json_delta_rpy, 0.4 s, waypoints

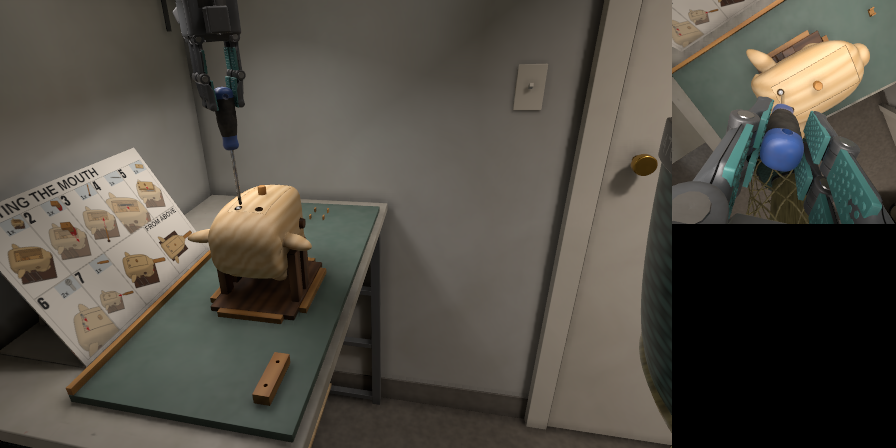R 755 -254 1230, -1 -1 -100, -59 -81 1, 31. Base. Camera 293 341 1329, 37 -83 -42, -92 -39 -4

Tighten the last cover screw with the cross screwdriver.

{"arm": {"position": {"x": -0.1, "y": 5.4, "z": 0.5}, "rotation": {"roll": 0.8, "pitch": -0.1, "yaw": 49.9}, "grip": 0.00}, "base": {"forward": -0.1, "left": 0.0, "turn_left": 0.0}}
